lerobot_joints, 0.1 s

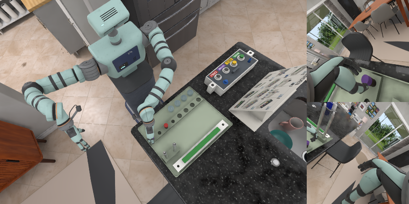R joints 113 116 -88 116 -113 85 -169, 415 -440 1189, 0 0 -100, 98 -18 0, 81, tips 13 -10 103, 18 89 104, 3 90 105. L joints 100 7 -80 57 85 -68 70, 560 -172 1001, 0 0 -100, -89 46 0, 32, tips 13 -17 105, 20 -61 105, 6 -62 105. Torso joints 270. Base. Camera 795 -179 1904, -41 15 -90, 59 80 -13
{"right_j1.pos": 112.8, "right_j2.pos": 116.2, "right_j3.pos": -87.7, "right_j4.pos": 116.3, "right_j5.pos": -113.1, "right_j6.pos": 84.8, "right_j7.pos": -168.6, "right_grip.pos": 100, "right_thumb_x.pos": 12.6, "right_thumb_y.pos": -10.3, "right_thumb_z.pos": 103.3, "right_index_x.pos": 17.8, "right_index_y.pos": 89.0, "right_index_z.pos": 104.3, "right_middle_x.pos": 3.4, "right_middle_y.pos": 89.6, "right_middle_z.pos": 105.3, "left_j1.pos": 99.7, "left_j2.pos": 7.5, "left_j3.pos": -80.2, "left_j4.pos": 57.5, "left_j5.pos": 85.0, "left_j6.pos": -68.1, "left_j7.pos": 70.4, "left_grip.pos": 40, "left_thumb_x.pos": 13.0, "left_thumb_y.pos": -16.6, "left_thumb_z.pos": 104.7, "left_index_x.pos": 19.8, "left_index_y.pos": -61.3, "left_index_z.pos": 105.3, "left_middle_x.pos": 5.7, "left_middle_y.pos": -61.9, "left_middle_z.pos": 105.2, "t1.pos": 269.8, "forward.pos": 0.0, "left.pos": 0.0, "turn_left.pos": 0.0}

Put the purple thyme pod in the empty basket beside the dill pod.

{"right_j1.pos": 112.8, "right_j2.pos": 116.2, "right_j3.pos": -87.7, "right_j4.pos": 116.4, "right_j5.pos": -113.1, "right_j6.pos": 84.8, "right_j7.pos": -168.6, "right_grip.pos": 100, "right_thumb_x.pos": 12.6, "right_thumb_y.pos": -10.3, "right_thumb_z.pos": 103.3, "right_index_x.pos": 17.8, "right_index_y.pos": 89.0, "right_index_z.pos": 104.3, "right_middle_x.pos": 3.4, "right_middle_y.pos": 89.6, "right_middle_z.pos": 105.3, "left_j1.pos": 98.2, "left_j2.pos": 6.9, "left_j3.pos": -80.8, "left_j4.pos": 57.1, "left_j5.pos": 83.4, "left_j6.pos": -66.7, "left_j7.pos": 70.5, "left_grip.pos": 30, "left_thumb_x.pos": 12.2, "left_thumb_y.pos": -20.3, "left_thumb_z.pos": 104.7, "left_index_x.pos": 19.8, "left_index_y.pos": -56.3, "left_index_z.pos": 105.3, "left_middle_x.pos": 5.7, "left_middle_y.pos": -56.9, "left_middle_z.pos": 105.3, "t1.pos": 269.8, "forward.pos": -0.1, "left.pos": -0.1, "turn_left.pos": 0.0}
